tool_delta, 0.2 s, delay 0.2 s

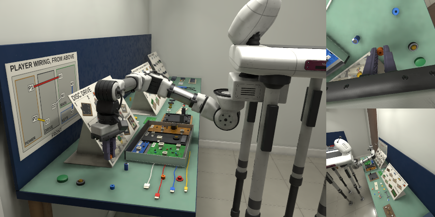R -171 412 779, -1 100 -1, -56 -1 -83, 13. Base. Camera 1312, 1 30 95, 100 -2 0

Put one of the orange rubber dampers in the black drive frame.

R479413467501501500487 B500500500
